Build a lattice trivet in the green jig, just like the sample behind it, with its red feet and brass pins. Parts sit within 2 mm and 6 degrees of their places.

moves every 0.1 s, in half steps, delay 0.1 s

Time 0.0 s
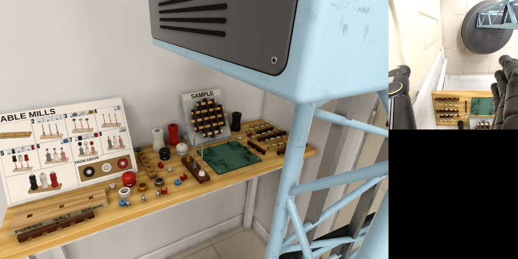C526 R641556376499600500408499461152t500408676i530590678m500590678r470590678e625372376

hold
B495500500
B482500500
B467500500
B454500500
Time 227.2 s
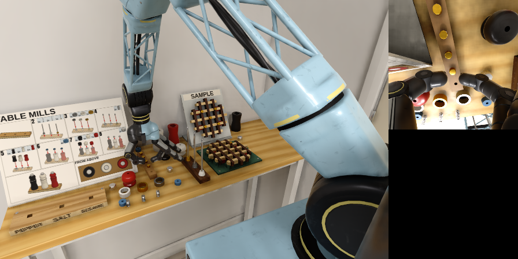C526 R454627433504600501597496522018t500478658i530625657m500520660r470623659e487472365

R500518500
R500510500
hold
hold
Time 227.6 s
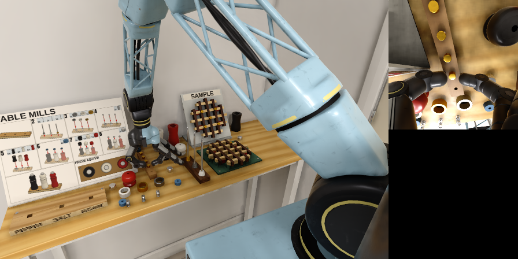C526 R454630433504600501597496522018t500478658i530625657m500519660r470623659e486473366

hold
Rt500504500m500496500r500502498
R499502498t500505500m500495500
Rm500495500
Rt500504500m500495500
Rt500503500m500495500
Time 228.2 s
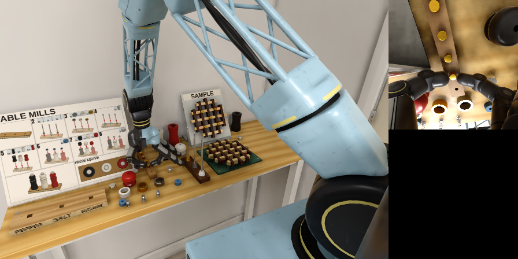C526 R453631433504600501597496522010t500482658i530625657m500515660r470622659e486473366

Rt500499500m500499500
Rt500500499i500498502m500497498r500502498
Rt500501498i500494505m500496497r500499501
Ri500493506r500497503
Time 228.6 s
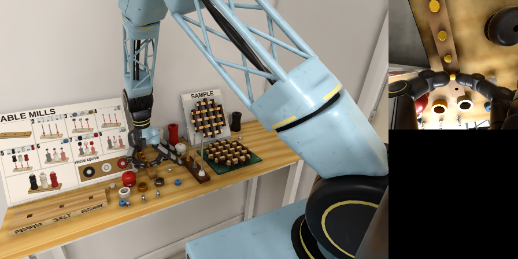C526 R454631433504600501597496522008t500482658i530624657m500513660r470622660e486473366

Rt500503499i500494505m500495498r500496503
Rt500503499i500493505r500496503
Ri500494504r500497503
Ri500494504r500495504
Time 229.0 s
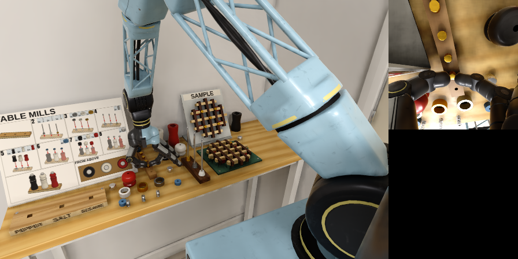C526 R454631433504600501597496522006t500483657i530616664m500512659r470617663e486473366

Ri500494504r500496503
R500498500r500499501
R500492500
R500484500
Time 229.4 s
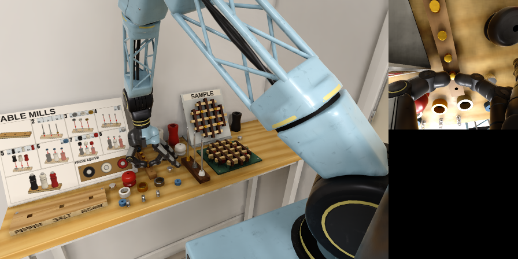C526 R453630433504600501597496522006t500483657i530609669m500512660r470612668e486473366

R500474500t500504499i500497501m500495498r500502499
R501468502t500504498i500495503m500494497r500499500
R501464502t500505498i500493504m500493497r500497502
R503452500i500493504r500495503
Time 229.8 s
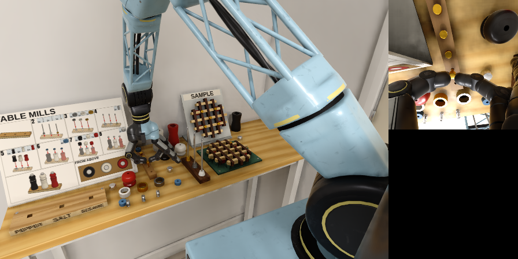C526 R453625433504600501597496522005t500484658i530605671m500512660r470613667e488471364

R503430500i500493504r500492505
R508410501500496500500i500494503m500492496r500492505
R515400502500492500500t500505497i500495502r500492505
R525398505499490498500
